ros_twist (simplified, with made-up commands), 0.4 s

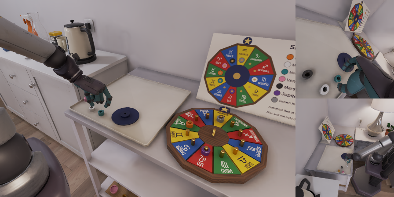R 380 146 61, 0 0 -100, 71 -71 0, 43, tips 15 18 125, 24 75 126, 6 75 125, -9 40 66, -21 39 59. Base. Camera 133 -420 462, 56 62 -55, 73 -69 -3

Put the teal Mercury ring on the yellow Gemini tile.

twist: {linear: {x: -0.002, y: -0.001, z: -0.041}, angular: {x: 0.00, y: 0.00, z: 0.00}}
gripper: {position: 0.032}
thumb: {thumb_x: 0.000, thumb_y: 0.014, thumb_z: 0.000}
index: {index_x: 0.000, index_y: -0.017, index_z: 0.000}
middle: {middle_x: 0.000, middle_y: -0.014, middle_z: 0.000}
ring: {ring_x: 0.000, ring_y: 0.000, ring_z: 0.000}
little: {little_x: 0.000, little_y: 0.000, little_z: 0.000}
cmd_vel: {linear: {x: 0.000, y: 0.000}, angular: {z: 0.000}}
